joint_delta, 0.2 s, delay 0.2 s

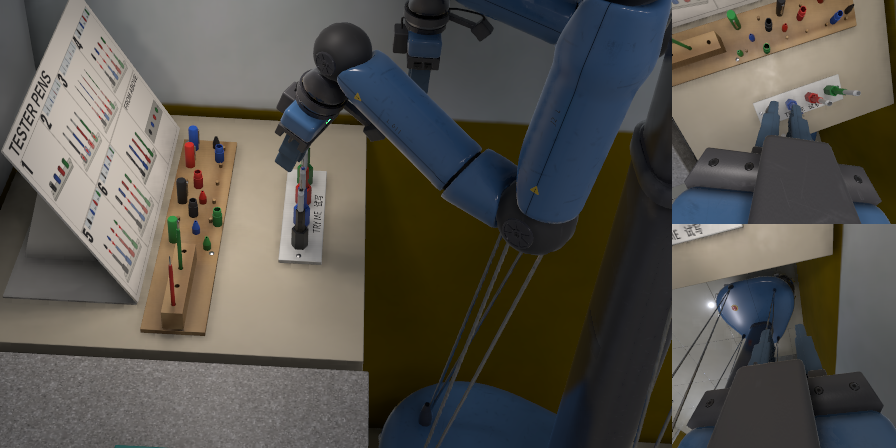R joints 8 -32 141 0 -107 -8, 237 -233 1006, 1 0 -100, 0 -100 0, 30. L joints -36 0 116 0 -94 8, 424 -29 1022, 30 -22 -93, -47 -88 6, 16. Torso joints 828. Base. Camera 360 1170 1943, 0 -75 -66, -100 -3 5

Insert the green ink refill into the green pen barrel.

R487506497498495512500 L515507497501496490499 B500500499
